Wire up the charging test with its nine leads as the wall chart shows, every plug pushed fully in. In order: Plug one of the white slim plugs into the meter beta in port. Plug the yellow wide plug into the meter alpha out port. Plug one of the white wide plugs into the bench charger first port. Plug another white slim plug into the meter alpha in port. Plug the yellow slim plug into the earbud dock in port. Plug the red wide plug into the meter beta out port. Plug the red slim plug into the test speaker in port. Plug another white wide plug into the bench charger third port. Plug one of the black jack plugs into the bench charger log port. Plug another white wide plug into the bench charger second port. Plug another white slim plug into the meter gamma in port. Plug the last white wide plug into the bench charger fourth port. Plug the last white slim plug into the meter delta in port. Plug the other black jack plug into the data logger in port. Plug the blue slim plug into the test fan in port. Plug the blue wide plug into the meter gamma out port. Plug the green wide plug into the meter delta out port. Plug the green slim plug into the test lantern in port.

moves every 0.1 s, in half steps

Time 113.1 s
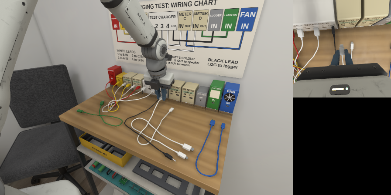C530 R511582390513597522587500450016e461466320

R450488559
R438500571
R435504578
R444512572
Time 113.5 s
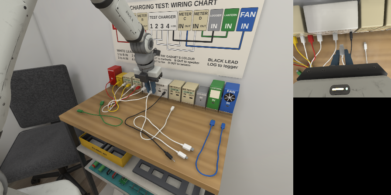C530 R500581403513597521587499450016e456468326

R460520565
R479528550
R494530536
R503526520
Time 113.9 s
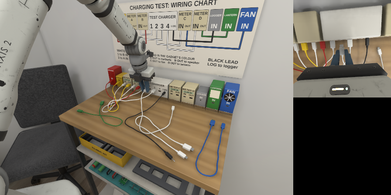C530 R495586414513597521587499450016e455474334

R505516511
hold
hold
R502500499
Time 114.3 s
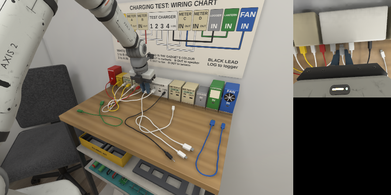C530 R495588416513597522587500450016e456476336

hold
hold
hold
R500498500
R501496502
